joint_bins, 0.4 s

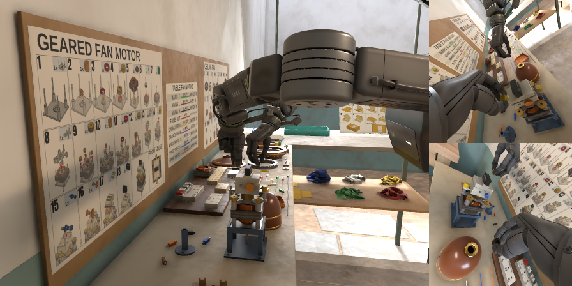R joints 129 66 -147 122 -94 25 -172, 463 -223 202, 4 4 -100, 71 70 6, 8, tips 12 29 104, 20 51 105, 5 50 104, -9 36 47, -18 35 43. L joints 99 32 -104 98 113 -42 -21, 500 -5 247, -3 -6 -100, -22 97 -6, 6, tips 12 -30 103, 19 -50 105, 5 -48 104, -8 -35 47, -18 -35 43. Torso joints 767. Camera 385 840 453, 20 -96 -18, -98 -20 0

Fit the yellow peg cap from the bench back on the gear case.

129 128 128 129 128 129 128 0 128 128 128 128 128 128 128 128 128 128 128 128 128 128 128 110 115 124 110 123 139 118 0 128 128 128 128 128 128 128 128 128 128 128 128 128 128 128 127
